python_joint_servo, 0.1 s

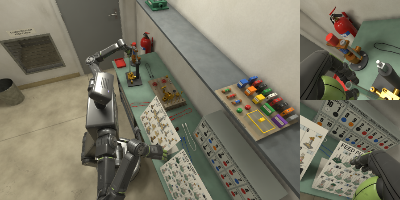R joints 27 94 18 137 -81 93 -132, 303 -314 1206, 0 0 -100, 100 1 0, 96, tips 15 -12 123, 21 106 124, 4 106 125, -13 107 122, -28 104 102. L joints 94 115 -71 104 -115 88 -132, 244 675 1144, 0 1 -100, -44 -90 -1, 6, tips 15 -35 124, 24 -54 126, 6 -58 125, -10 -43 56, -22 -42 51. Torso joints 469. Base. Camera 192 -593 2114, 13 59 -80, 99 -17 4
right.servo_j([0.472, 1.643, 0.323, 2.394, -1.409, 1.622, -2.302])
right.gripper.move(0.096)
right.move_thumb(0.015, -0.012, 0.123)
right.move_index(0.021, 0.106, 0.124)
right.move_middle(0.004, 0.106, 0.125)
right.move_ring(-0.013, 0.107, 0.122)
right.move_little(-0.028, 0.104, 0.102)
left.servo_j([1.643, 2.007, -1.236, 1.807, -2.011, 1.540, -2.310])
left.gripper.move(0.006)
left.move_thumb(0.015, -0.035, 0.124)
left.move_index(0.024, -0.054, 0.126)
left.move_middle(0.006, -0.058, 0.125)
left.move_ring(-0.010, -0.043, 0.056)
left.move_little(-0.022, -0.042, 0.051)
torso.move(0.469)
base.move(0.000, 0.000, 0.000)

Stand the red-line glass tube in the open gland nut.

left.servo_j([1.639, 2.008, -1.252, 1.808, -2.015, 1.523, -2.302])
left.gripper.move(0.000)
left.move_thumb(0.017, -0.049, 0.119)
left.move_index(0.022, -0.046, 0.123)
left.move_middle(0.006, -0.050, 0.122)
left.move_little(-0.021, -0.041, 0.051)
